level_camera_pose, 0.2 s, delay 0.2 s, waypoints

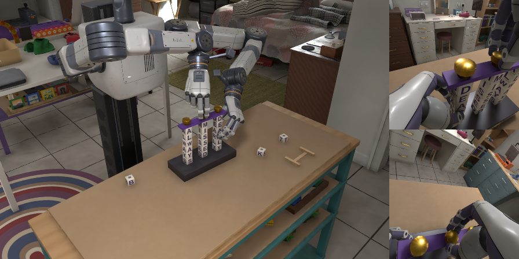R 21 551 974, 0 100 0, -3 0 -100, 18, tips 11 28 124, 24 60 125, 7 63 125, -10 43 56, -22 42 51. L 74 657 1017, -56 77 -32, -50 0 87, 19, tips 15 -31 125, 25 -65 126, 6 -64 125, -10 -43 56, -22 -42 51. Base. Camera 1564, -1 53 85, 100 1 0
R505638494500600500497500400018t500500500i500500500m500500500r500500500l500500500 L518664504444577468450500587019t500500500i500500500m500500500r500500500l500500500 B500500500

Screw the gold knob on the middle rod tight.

R505637494500600500485500401004t517530488i498486495m499486494 L519664504446577467449501586005t503479493i497512496m500511496
